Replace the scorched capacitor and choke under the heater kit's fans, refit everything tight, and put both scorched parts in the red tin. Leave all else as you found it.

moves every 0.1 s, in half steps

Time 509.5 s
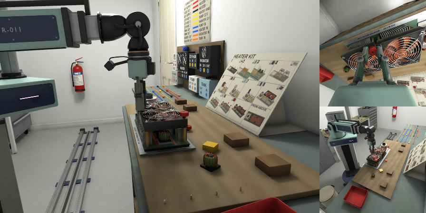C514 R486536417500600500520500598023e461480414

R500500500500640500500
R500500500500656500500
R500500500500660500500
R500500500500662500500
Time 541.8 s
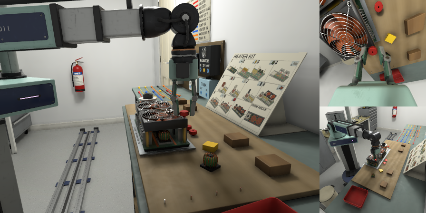C514 R516536396500600500595500469031e491480397

R500500500500662500500
R500500500500662500500
R500500500500664500500
R500500500500664500500
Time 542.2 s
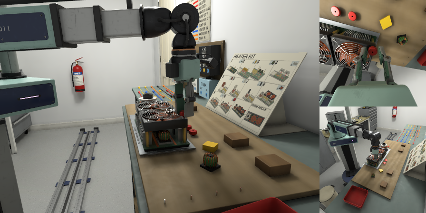C514 R516536396500600500536500407031e491480397

R500500500502664500500
R500500500502662500500
R500500500500662500500
R500500500500662500500
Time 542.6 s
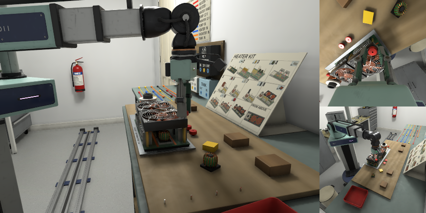C514 R516536396500600500459500409031e491480396

R500500500500664500500
R500500500500664500500
R500500500500664500500
R500500500500662500500
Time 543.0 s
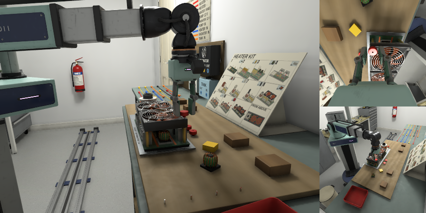C514 R516536396500600500401500486031e491480397

R500500500500662500500
R500500500500662500500
R500500500500664500500
R500500500500664500500
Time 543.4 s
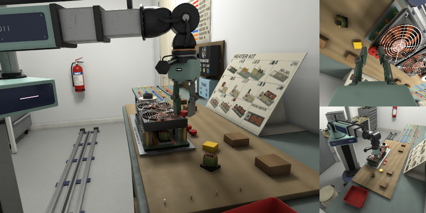C514 R516536396500600500427500569031e491480397

R500500500500646500487
R500500500500564500500
R500500500500468500500
R500500500500392500500
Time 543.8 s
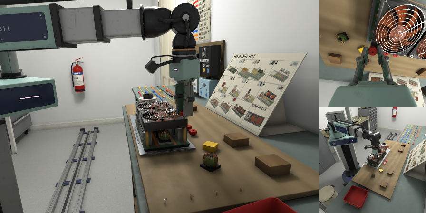C514 R516536396500600500456500590024e491480396

R500500500500356500500
R500500500500342500500
R500500500500338500494
R500500500500338500500
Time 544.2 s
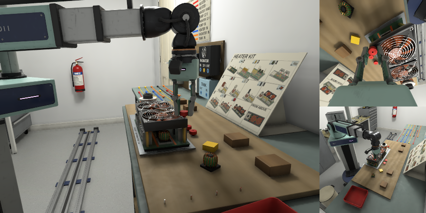C514 R516536396500600500402500519023e491480397

R500500500500338500500
R500500500500338500500
R500500500500336500500
R500500500500336500500
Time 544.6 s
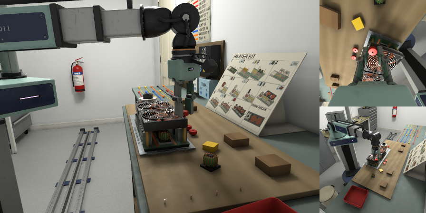C514 R516536396500600500424500435023e491480397

R500500500500336500500
R500500500500336500500
R500500500500338500500
R500500500500338500500
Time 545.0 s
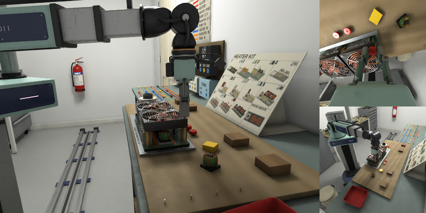C514 R516536396500600500492500400023e491480397

R500500500500338500500
R500500500500336500500
R500500500500336500500
R500500500500336500500
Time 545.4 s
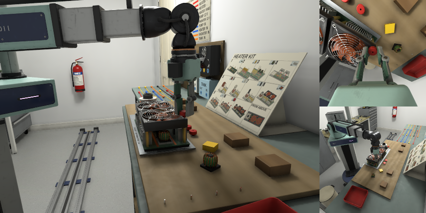C514 R516536396500600500580500440023e491480397

R500500500500336500500
R500500500500336500500
R500500500500338500500
R500500500500338500500
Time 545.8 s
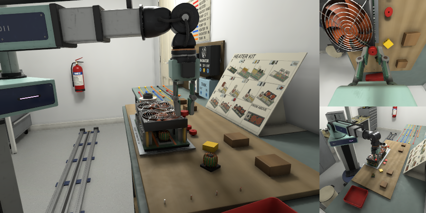C514 R516536396500600500599500515023e491480397

R500500500500338500500
R500500500500336500500
R500500500500344500500
R500500500500386500500
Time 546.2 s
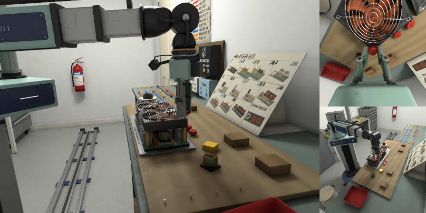C514 R516536396500600500543500590023e491480396

hold
R500500500500472500500
hold
hold
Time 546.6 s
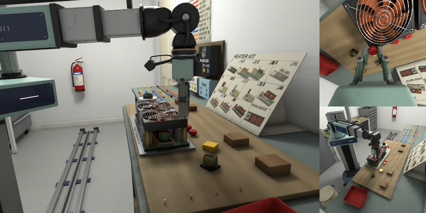C514 R516536396500600500525500597023e491480396

hold
R500500500500550500510
R500500500500600500507
R500500500500640500500
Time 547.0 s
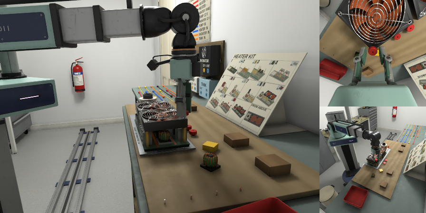C514 R516536396500600500553500585032e491480396

R500500500500654500500
R500500500500660500500
R500500500500662500500
R500500500500664500500
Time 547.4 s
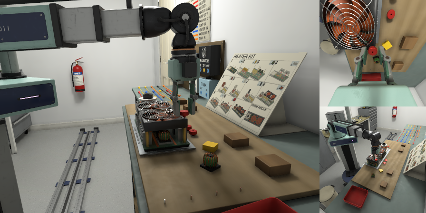C514 R516536396500600500599500514030e491480396

R500500500500664500500
R500500500500664500500
R500500500500662500500
R500500500500662500500
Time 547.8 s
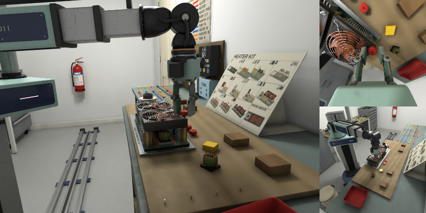C514 R516536396500600500580500440030e491480397

R500500500500662500500
R500500500502662500500
R500500500502664500500
R500500500502664500500
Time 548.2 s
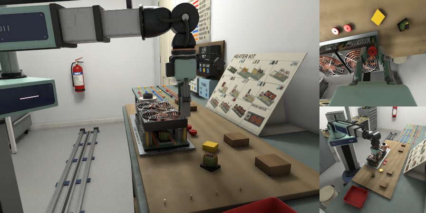C514 R516536396500600500492500400030e491480397

R500500500500664500500
R500500500500662500500
R500500500500646500487
R500500500500564500500
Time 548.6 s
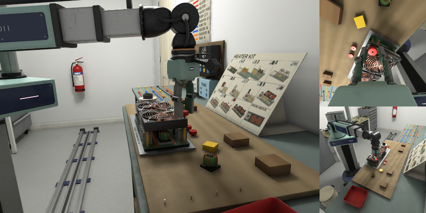C514 R516536396500600500420500440030e491480397

R500500500500468500500
R500500500500392500500
R500500500500356500500
R500500500500342500500
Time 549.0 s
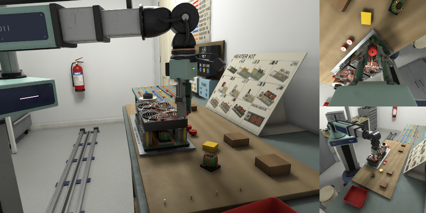C514 R516536396500600500450500413023e491480397

R500500500500338500500
R500500500500338500500
R500500500500338500500
R500500500500338500500
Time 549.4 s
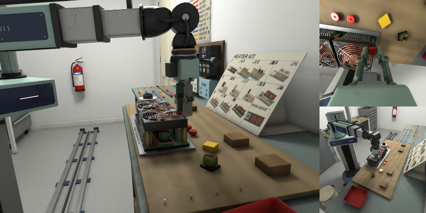C514 R516536396500600500546500411023e491480396

R500500500498336500500
R500500500498336500500
R500500500500336500500
R500500500500336500500
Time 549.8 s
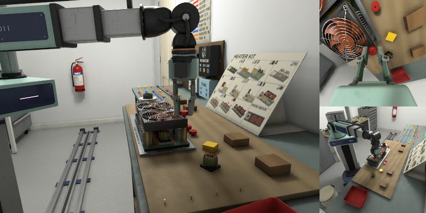C514 R516536396500600500598500481023e491480397

R500500500500338500500
R500500500500338500500
R500500500500338500500
R500498500500336498500
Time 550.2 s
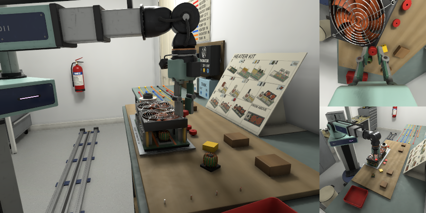C514 R516536396500600500583500556023e491480397

R500496500500344498500
R500496500500386500500
R500496500500434500500
hold
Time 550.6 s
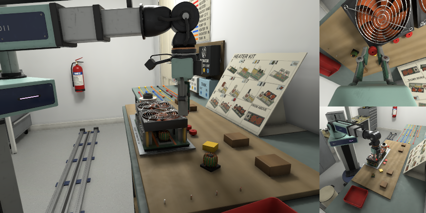C514 R516536396500600500527500596023e491479397

hold
hold
hold
R500488500500500498500
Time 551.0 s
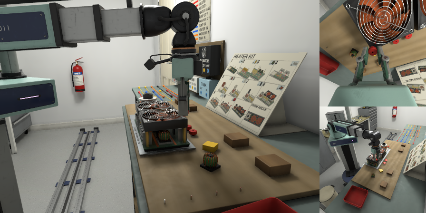C514 R516536396500600500525500597023e491479397

R502474498500502498500
R510466490500512494500
R523468479500526492500
R536488464500550492500
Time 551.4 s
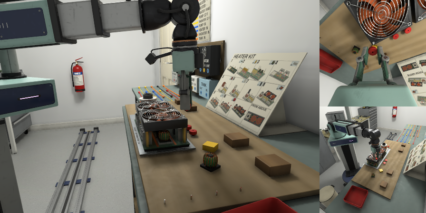C514 R518531394503600500533499595023e491476396

R540510452502576492500
R524538445504598494500
R502558444504610494500
R472580449504610498500
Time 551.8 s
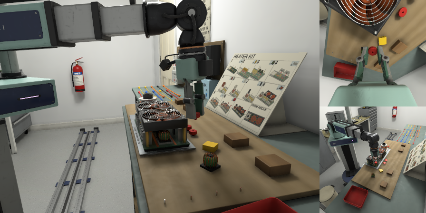C514 R522537386506600500575496566023e494479389

R452594458504602502500
R447600470504582506500
R455596478504562510500
R472582489502540508500
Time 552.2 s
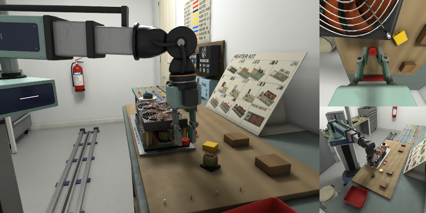C514 R515551381503600500596497529023e488492384

R484564495502522508500
R494540498
R498522498500504502500
hold
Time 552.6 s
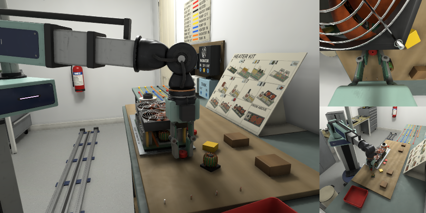C514 R513559380500600500598500520023e488499383

hold
R500502500
hold
hold
R500502500500500500510
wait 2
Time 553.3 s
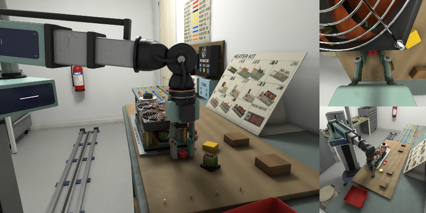C514 R513559380500600500598500519034e488499383

hold
R500490500
R500474500
R494444502498506496497
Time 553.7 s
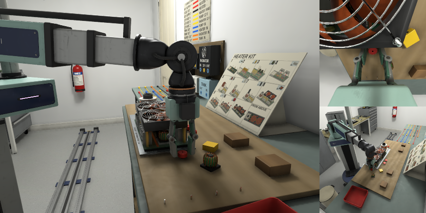C514 R513557380500600500598500519034e488498383

R482408503496514490500
R462382510493528488487
R437372519490542490500
R420380532488558493494
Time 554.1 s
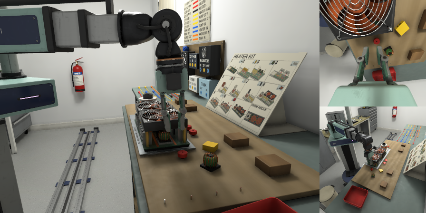C514 R507539382506600495600495504017e480484386

R410396546486574497500
R416424550484582503500
R432458551482582507500
R454498542483572513500
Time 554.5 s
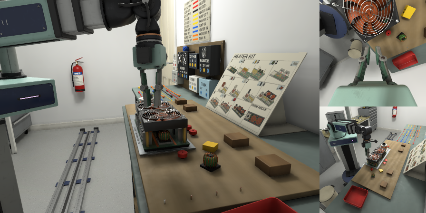C514 R494527390500599485592494462014e469474397

R473536529485556517500
R487556517489538520500
R494560510
R498548504
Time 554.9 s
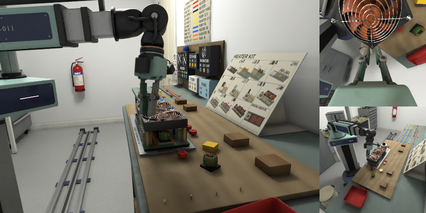C514 R491535393488597480583499444014e473480403

R498530502500502504500
R500516500500500502485
hold
hold
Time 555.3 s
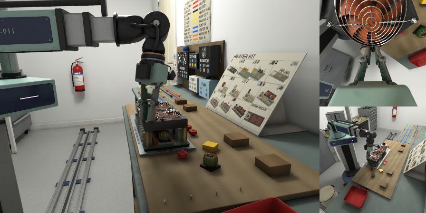C514 R491538393487597480583500444011e474483403

hold
hold
hold
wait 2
R500486500
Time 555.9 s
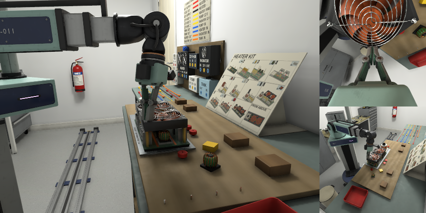C514 R491538393487597480583500444000e474483403

R500472500
R502460500
R508454502500500498500
R531460513500498496500
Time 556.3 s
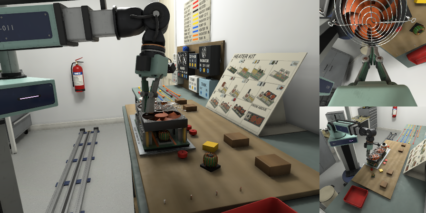C514 R492532393487597480583499444000e474479403

R561470527500496496500
R598482540500494496500
R624496552500494498500
R640508556500494498500
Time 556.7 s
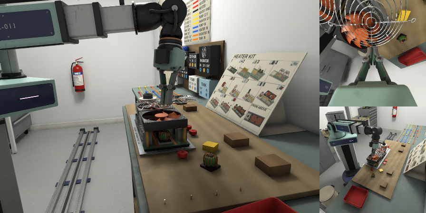C514 R507529399490597480584498446000e486475408

R646518559500494500500
R646534559
R642550552
R630574546502502500500
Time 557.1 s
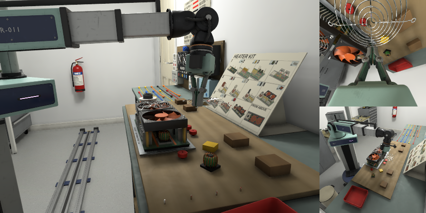C514 R530535408490597479585498448000e509479416

R617594535502504500500
R593606524502508502500
R569610515500508502500
R542598508
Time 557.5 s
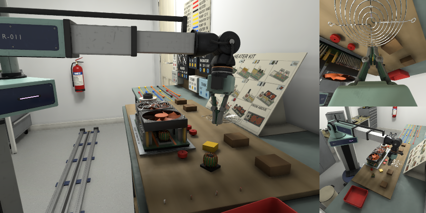C514 R545552412487597480583500445000e526493420

R522578503500504500500
R508550500
hold
hold
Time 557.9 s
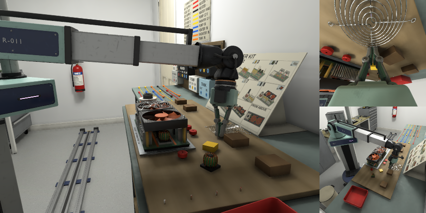C514 R547560413487597480583500444000e529502421

R500502500
hold
hold
R500500500500500500510
R500500500500500500509
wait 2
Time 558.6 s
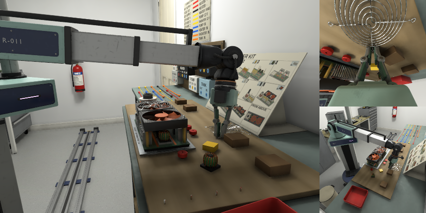C514 R547560413487597480583499444015e529502421

hold
hold
R500494500
R500480500
R496456502
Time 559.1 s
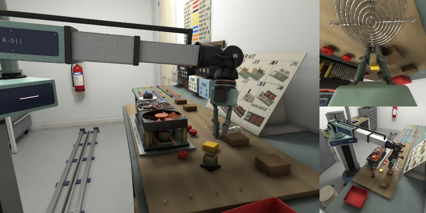C514 R547560413487597480583500444015e529501421

R486434505500502498500
R463418514500502496500
R435408523500502494500
R409406530500502494500
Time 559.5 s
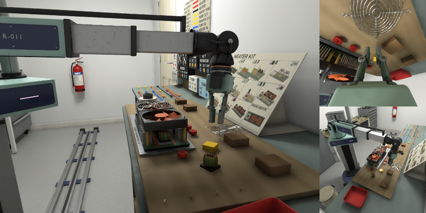C514 R542547414489597481582498443015e524491422

R388408533502502492500
R379414531
R373420528502500494500
R369428526502500494500
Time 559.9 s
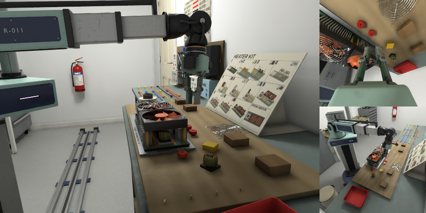C514 R524533419493598482582495442015e503478425

R363438522502498494500
R359452518
R357474516500498500500
R369502514500498506500
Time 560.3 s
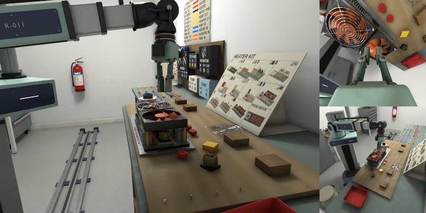C514 R501524422496598482582494443015e480471427

R391530513497498512500
R422550509497500514500
R454558506497500514500
R476558503497500512500
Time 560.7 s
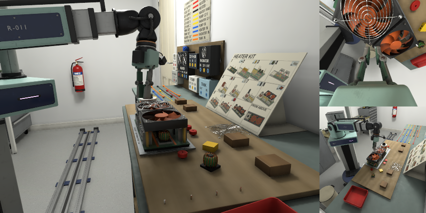C514 R487531424490598481583498444015e469476428

R492552502
R498542500
R500526500
hold
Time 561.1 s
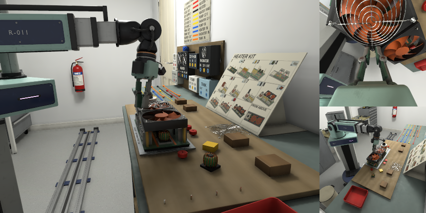C514 R486538424486597480583500444015e469483429

R500504500
hold
R500502500500500500485
hold
hold
